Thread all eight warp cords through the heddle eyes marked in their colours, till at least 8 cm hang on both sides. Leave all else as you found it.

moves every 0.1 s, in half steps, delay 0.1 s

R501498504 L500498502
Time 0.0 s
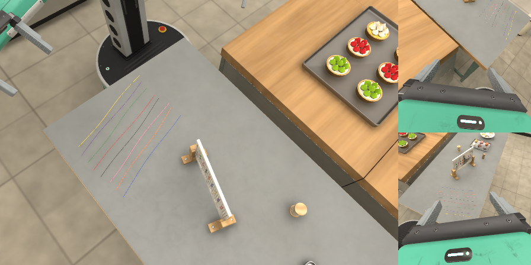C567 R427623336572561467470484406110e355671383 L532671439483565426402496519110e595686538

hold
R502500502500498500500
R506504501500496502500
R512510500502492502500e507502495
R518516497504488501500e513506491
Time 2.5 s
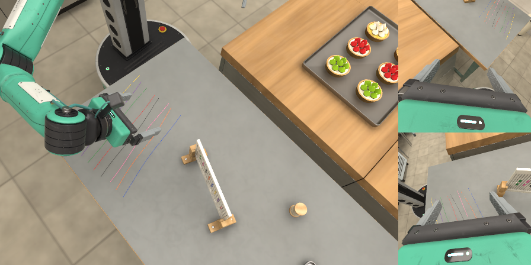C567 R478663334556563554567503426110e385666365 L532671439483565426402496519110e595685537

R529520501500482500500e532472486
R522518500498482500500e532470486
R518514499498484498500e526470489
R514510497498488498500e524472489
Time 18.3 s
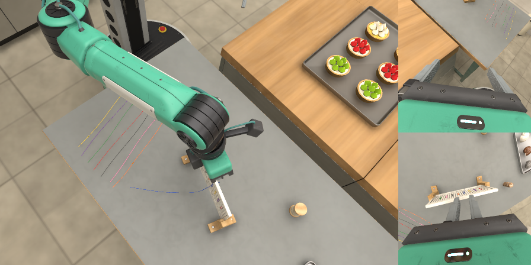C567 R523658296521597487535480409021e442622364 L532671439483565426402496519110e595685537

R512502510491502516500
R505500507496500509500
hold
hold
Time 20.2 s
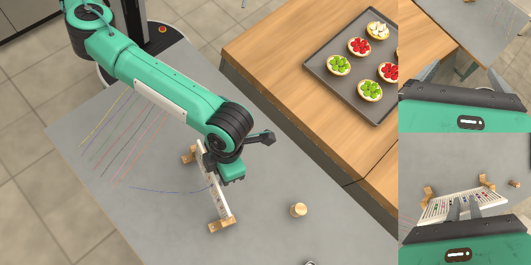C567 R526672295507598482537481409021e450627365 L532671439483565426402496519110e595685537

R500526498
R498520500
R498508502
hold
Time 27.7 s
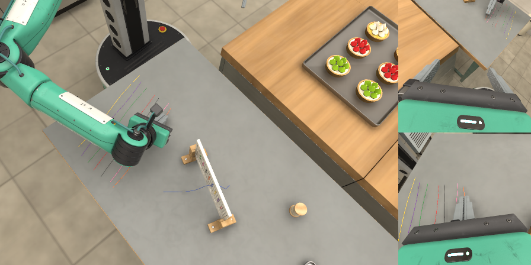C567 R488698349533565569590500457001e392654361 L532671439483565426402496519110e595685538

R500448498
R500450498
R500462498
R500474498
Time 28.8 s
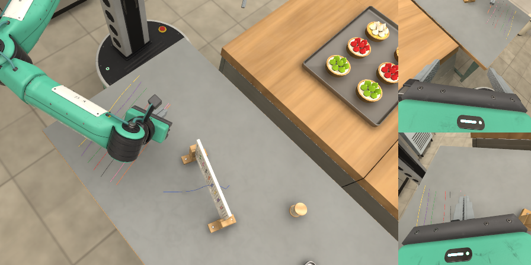C567 R488686347533565569590500457001e392650361 L532671439483565426402496519110e595685538

hold
hold
hold
R498496492500504500500
R498496478500508498500
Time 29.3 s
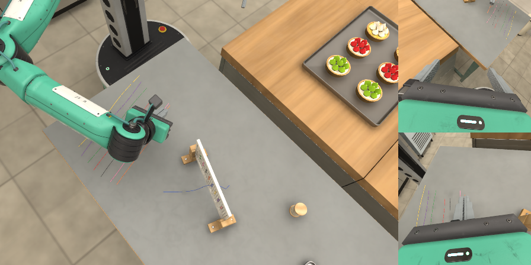C567 R488686347533565569590500457001e393650361 L532671439483565426402496519110e595685538

R496492456499516494500
R496488436500522492500
R494486416502528489500
R496484407502532489500
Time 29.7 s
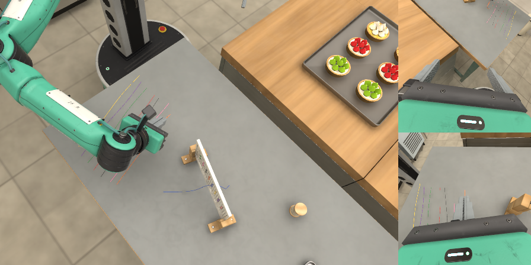C567 R487684338542563565585497448001e392650361 L532671439483565426402496519110e595685538

R502482404504532489500e526498495
R508482407504532487500e531498494
R517482409504534487500
R524482412504534487500
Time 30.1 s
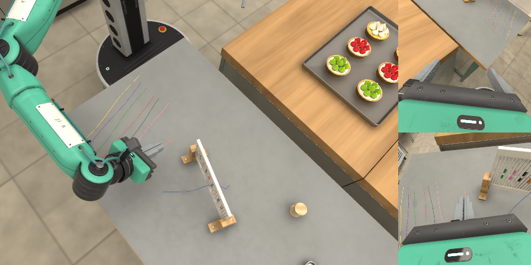C567 R488681314564555553568492427001e398651360 L532671439483565426402496519110e595686538

R532480414505532485500
R537480419505532485500
R545484436506530487500
R549484456506528487500
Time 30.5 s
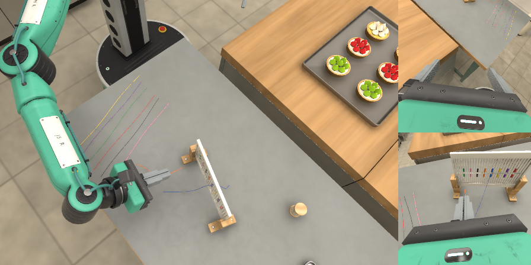C567 R494678297579547540550490414001e408652358 L532671439483565426402496519110e595686538

R543488479504520489500
R530492498501512494500
R516496507
R505496505
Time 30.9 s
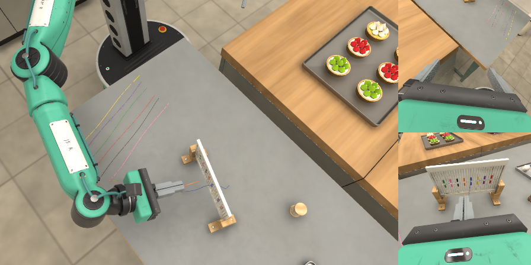C567 R502676291587540530536490407001e412654358 L532671439483565426402496519110e595686537

R501496504
hold
hold
hold
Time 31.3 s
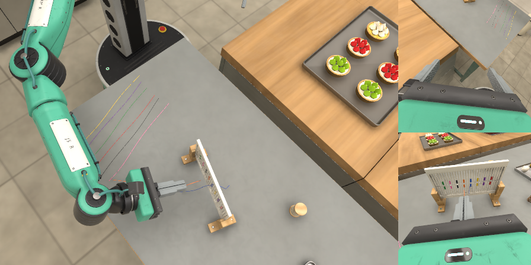C567 R503676291587539529536490407001e412654358 L532671439483565426402496519110e595686538

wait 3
R507496505
R514492508
R518490509
R518492509
R516494509
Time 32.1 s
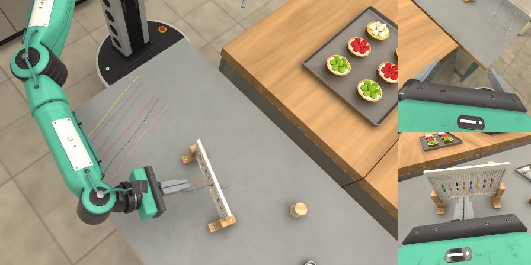C567 R506675292587540529536490407001e413654358 L532671439483565426402496519110e595686538

R512496508
R507496507
R507496507
hold
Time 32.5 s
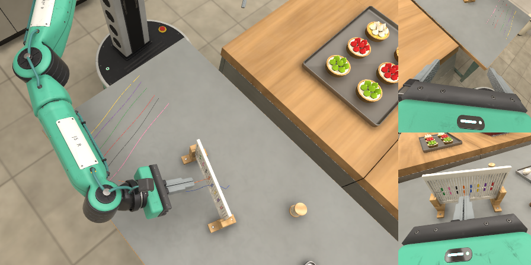C567 R508675293587540529536490407001e414654358 L532671439483565426402496519110e595686537

hold
hold
hold
R507498507
R516500511
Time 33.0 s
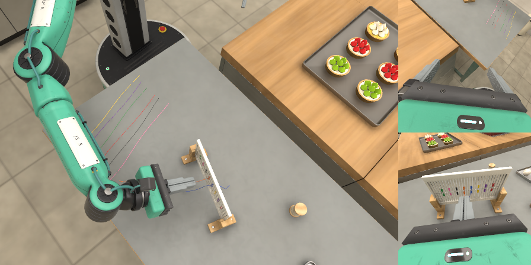C567 R509675293587539529536490407001e414654358 L532671439483565426402496519110e595686537

R523502514
R525502513
R523506512
R520508510
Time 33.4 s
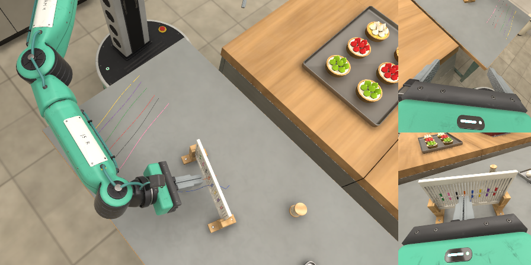C567 R515676295587539529536490407001e416654358 L532671439483565426402496519110e595686537

R516510509
R514508509
R507504507
R503498506500500500508
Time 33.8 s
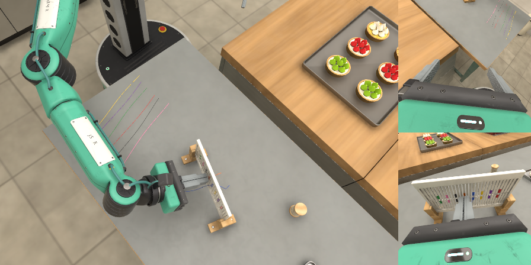C567 R518679296587540529536490407001e418656358 L532671439483565426402496519110e595686537

R499496504
hold
hold
hold
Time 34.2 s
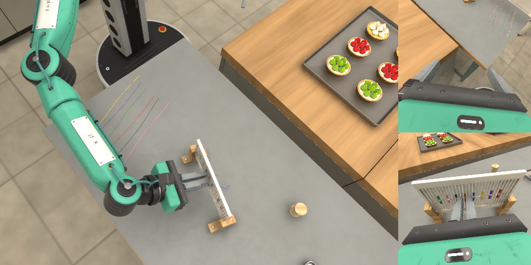C567 R517679297587539529536490407008e417656358 L532671439483565426402496519110e595686537

hold
hold
R494490501497500505500
R489482498494502511512
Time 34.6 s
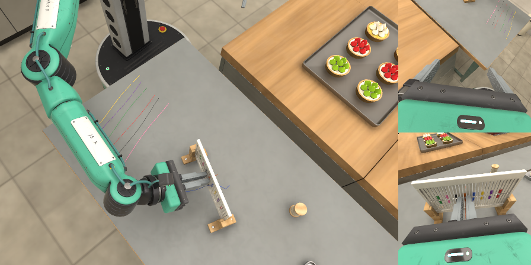C567 R517678296587541529536490407008e417655358 L532671439483565426402496519110e595686537

R483468497490502520500
R482460499487504529500e497442496
R486454501486504533500 Le500502502
R493454503486504533500e515442501
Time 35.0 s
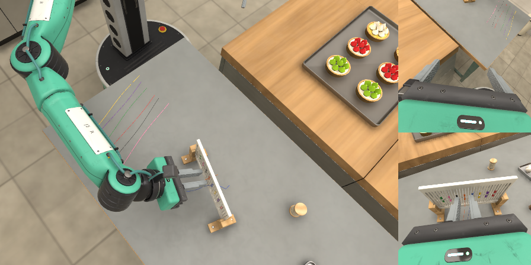C567 R514671295578559523536488407020e415644358 L532671439483565426402496520110e594685538

R497458505486504535500
R497450505486504533500
R497456507486504533500
R502456508484504534500
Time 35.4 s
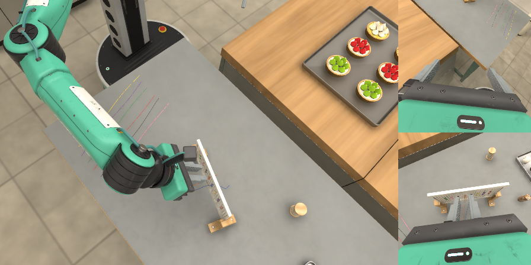C567 R513662296561578514536488407020e419632358 L532671439483565426402496520110e594685538

R510464510484504534500
R519472513486504533500
R530484517486504533500
R536494519486504533500
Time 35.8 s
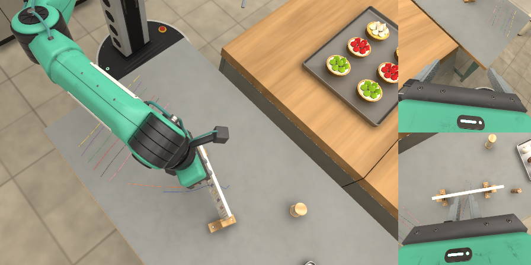C567 R516657298543590504536487408020e426625360 L532671439483565426402496519110e594685538

R539504521486504533500
R534516518486504533500
R520534510486504531500
R505548505487504527500
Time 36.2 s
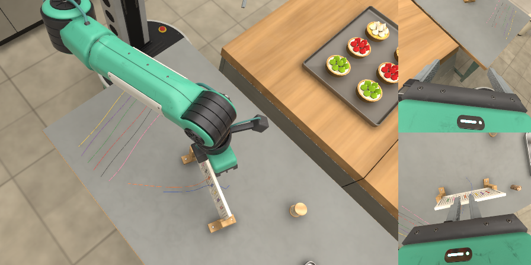C567 R524659301519598494537487408020e441620364 L532671439483565426402496519110e594685538

R498544500490502520500
R496528501494502513500
R496512503497500507500
hold
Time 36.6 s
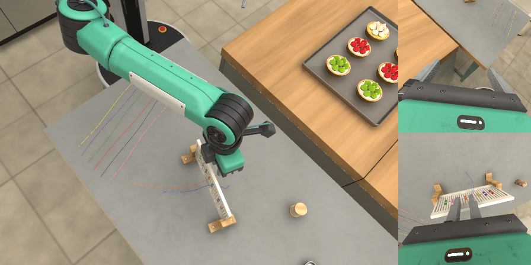C567 R524668301505599487537486408020e448621365 L532671439483565426402496519110e594685538

R498498502
hold
R498500502
R498510500
R497524496
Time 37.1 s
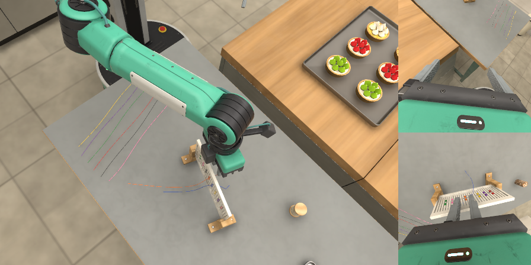C567 R524668301505599487537486408020e448622365 L532671439483565426402496519110e594685538

R497534494
R497540496
R498536498
R498526498
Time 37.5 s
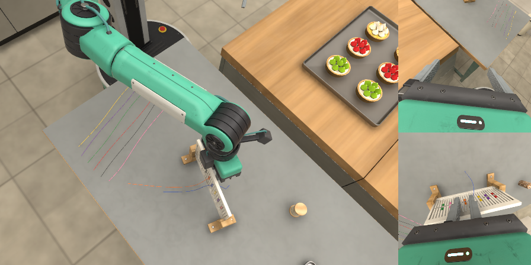C567 R524677299505599487537486408020e448626364 L532671439483565426402496519110e594685538

R498514500
hold
hold
R499496504500500500480
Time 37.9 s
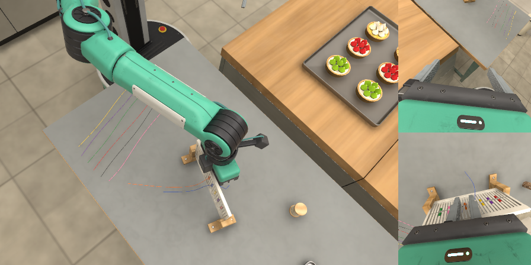C567 R524680299505599487537486408020e448627364 L532671439483565426402496519110e594685538

hold
hold
hold
hold
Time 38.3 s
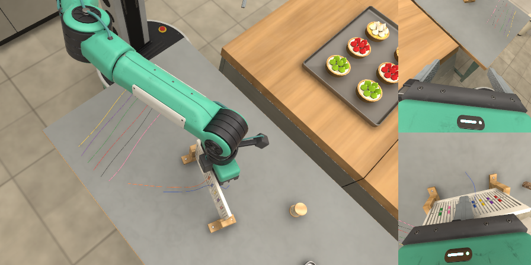C567 R524680299505599487537486408000e448627364 L532671439483565426402496519110e594685538

R507496507501498496500
R520496510502494489500
R538496519504490481500
R554494524507486474500
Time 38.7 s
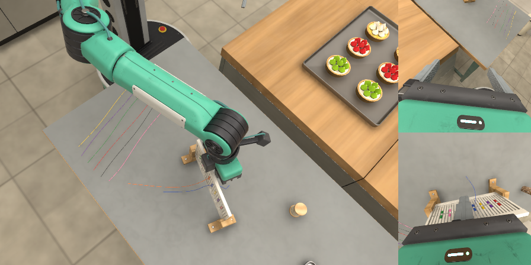C567 R529679301513599490540485409000e447628364 L532671439483565426402496519110e594685538

R563492529508484470500
R565492528508484470500
R563492529506484470500
R558492527506484470500
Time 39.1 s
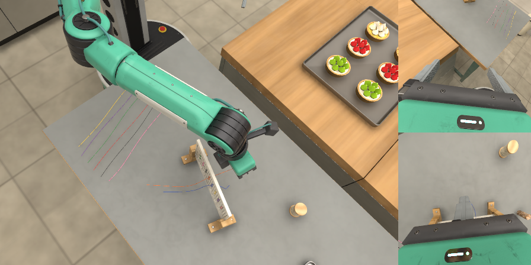C567 R541678306533594498546482413000e448631364 L532671439483565426402496519110e594685538

R543494522506488477500
R527494515503492485510
R512496510503496493509
hold
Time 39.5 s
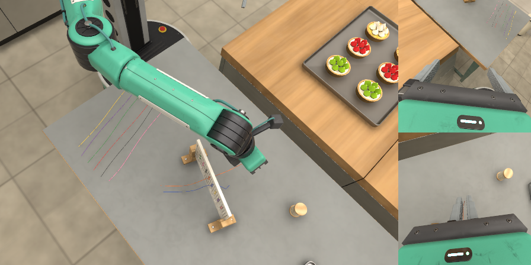C567 R550677310546589504550478416008e450634364 L532671439483565426402496519110e594685538

hold
hold
hold
hold
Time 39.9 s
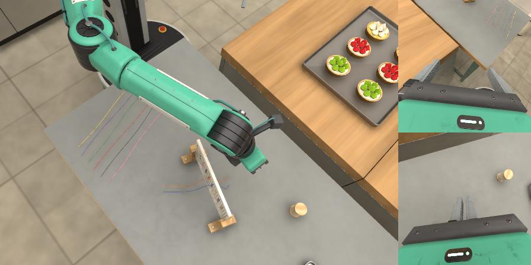C567 R550677310546589504550478416008e450634364 L532671439483565426402496519110e594685538

hold
hold
hold
hold
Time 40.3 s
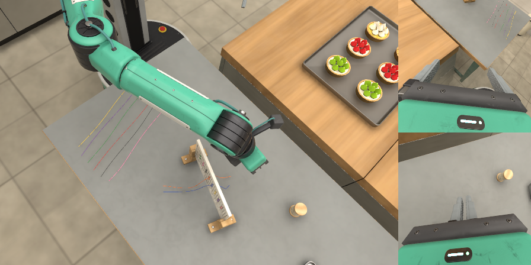C567 R550677310546589504550478416008e450634364 L532671439483565426402496519110e594685538

hold
R492492512e494492499
R484486521500498498500e474484493
R468476537504496497500e451486487
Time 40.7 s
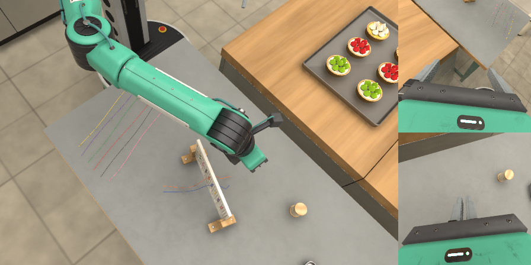C567 R548676312547588505550478416008e446632363 L532671439483565426402496519110e595685538

R453470554506494499500e428488485
R437470563508492498500
R425476565511490496500
R416488559515486495500
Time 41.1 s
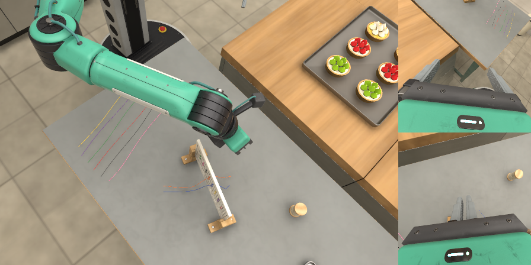C567 R536670324548587512554481418008e426630359 L532671439483565426402496520110e595685538

R410500552517484495500
R407514545517482495500
R406524539519480494500
R405526535519480494500
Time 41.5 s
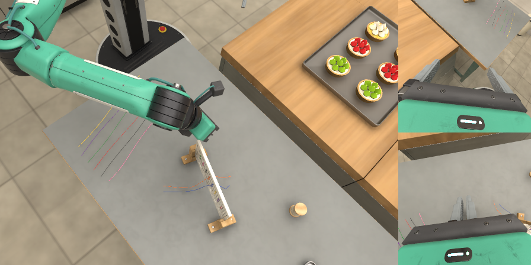C567 R518672332549583525562487423008e410634358 L532671439483565426402496520110e595685538

R404528533519480494500e429526510
R404530531519480494500
R404530531521480494500
R404530529521482494500
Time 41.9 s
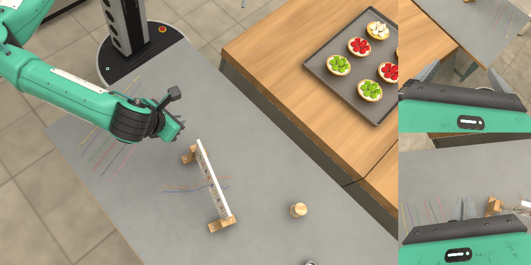C567 R498678338548576543572494431008e393640361 L532671439483565426402496520110e595685538

R406532530519482494500
R426540529515482495500
R452546528514486497500
R478540521510490498500
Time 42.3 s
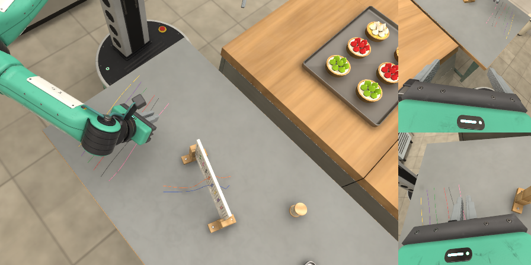C567 R480687344545568558580498440008e380645365 L532671439483565426402496520110e595685538

R492528514
R499514506
hold
R500498502
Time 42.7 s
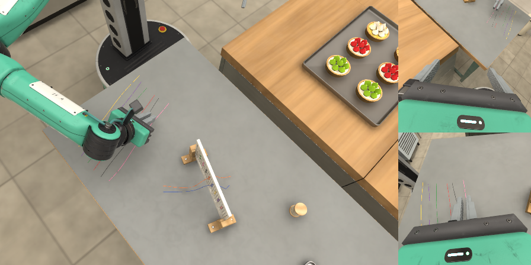C567 R479692346543566562582500443008e379648365 L532671439483565426402496519110e595685538

hold
R501498504
R504502509
R509510517
R517518525e507498497
R523524532
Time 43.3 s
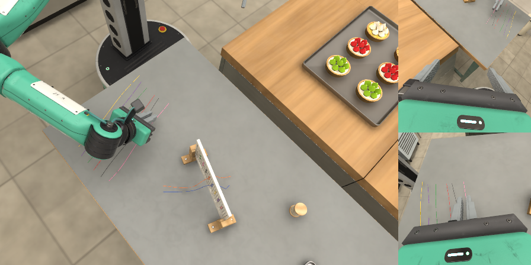C567 R480693347543566562582500443008e379648365 L532671439483565426402496519110e595685538

R523524532500500500500
R515524526
R509518515
R503512507
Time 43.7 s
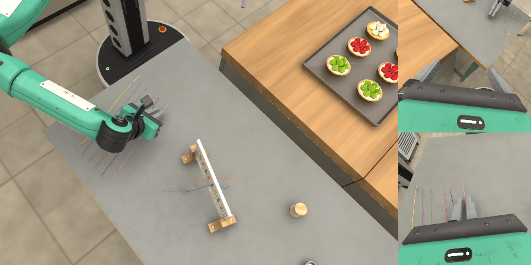C567 R484700353543566562582500443008e381649364 L532671439483565426402496519110e595685538

hold
hold
R498502502500500500497
hold
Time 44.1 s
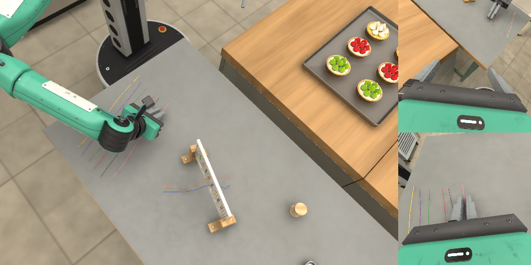C567 R485701353543566562582500443008e381649364 L532671439483565426402496520110e595685538

R499502504
hold
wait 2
R499492504
R498482502
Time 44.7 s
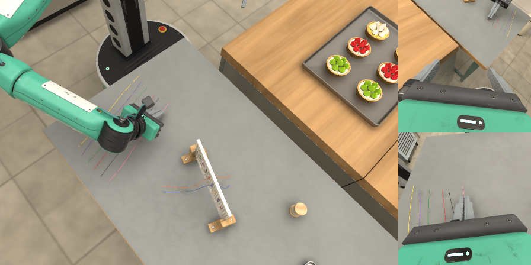C567 R485701353544565562582500443001e381649364 L532671439483565426402496519110e595686538

R500464498
R500454498
R500448498
R500450498
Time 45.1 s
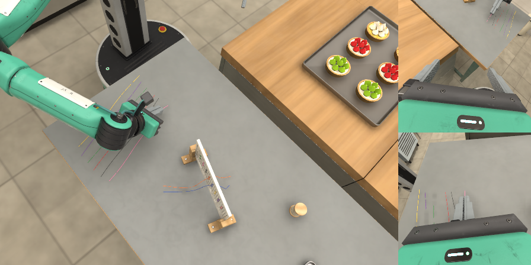C567 R484693353543566562582500443001e380648365 L532671439483565426402496519110e595685538

R500462498
R500474500
R500484502
hold
